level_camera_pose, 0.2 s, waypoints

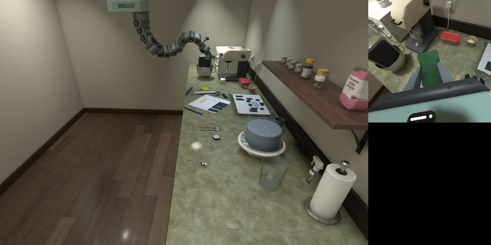R 261 472 2165, 53 73 43, 63 0 -78, 43. Base. Camera 1727, 0 50 87, 100 0 0
R565618791553573543563500422043 B500500500

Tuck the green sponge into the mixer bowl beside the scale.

R565618791554573542562500422042 B488627500
